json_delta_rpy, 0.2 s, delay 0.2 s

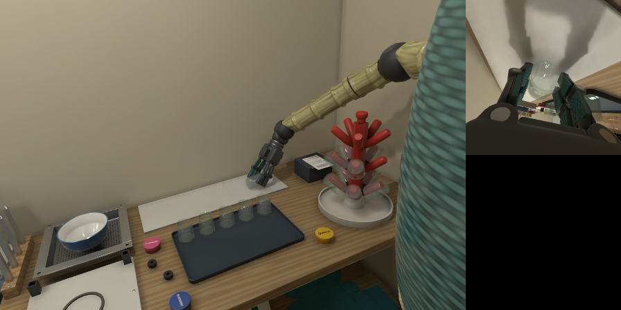R 862 -351 42, 13 63 -76, -98 20 0, 50. Camera 72 430 673, 70 -58 -42, -67 -74 -9

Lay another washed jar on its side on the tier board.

{"arm": {"position": {"x": -0.2, "y": 0.3, "z": -0.4}, "rotation": {"roll": 0.1, "pitch": 0.0, "yaw": 0.0}, "grip": 0.59}}
